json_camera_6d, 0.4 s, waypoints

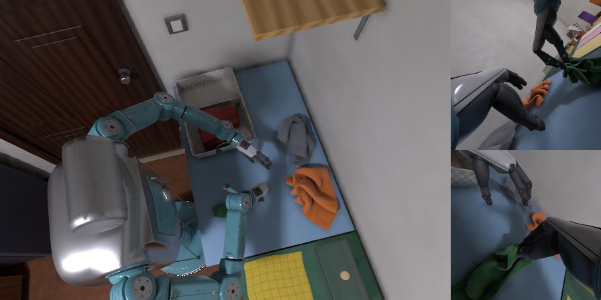R 138 191 1164, 7 36 93, 84 -52 14, 0, tips 16 39 126, 20 53 126, 4 50 125. L 156 61 1212, 58 62 54, -57 -17 81, 90, tips 15 6 124, 21 -99 126, 4 -99 125. Base. Camera 2044, -7 -37 -93
{"right": {"position": [0.138, 0.191, 1.164], "rotation": [-0.531, -0.776, 0.340, 0.845, -0.516, 0.140], "gripper": 0.000, "thumb": [0.016, 0.039, 0.126], "index": [0.020, 0.053, 0.126], "middle": [0.004, 0.050, 0.125]}, "left": {"position": [0.156, 0.061, 1.212], "rotation": [-0.587, 0.769, -0.252, -0.568, -0.170, 0.805], "gripper": 0.090, "thumb": [0.015, 0.006, 0.124], "index": [0.021, -0.099, 0.126], "middle": [0.004, -0.099, 0.125]}, "base": [0.000, 0.000, 0.000]}

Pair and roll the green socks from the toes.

{"right": {"position": [0.176, 0.200, 1.186], "rotation": [-0.266, -0.890, 0.371, 0.961, -0.274, 0.032], "gripper": 0.000, "thumb": [0.019, 0.071, 0.112], "index": [0.019, 0.032, 0.116], "middle": [0.005, 0.041, 0.121]}, "left": {"position": [0.156, 0.061, 1.212], "rotation": [-0.587, 0.769, -0.252, -0.568, -0.169, 0.806], "gripper": 0.090, "thumb": [0.015, 0.006, 0.124], "index": [0.021, -0.100, 0.125], "middle": [0.004, -0.099, 0.125]}, "base": [0.000, 0.000, 0.000]}
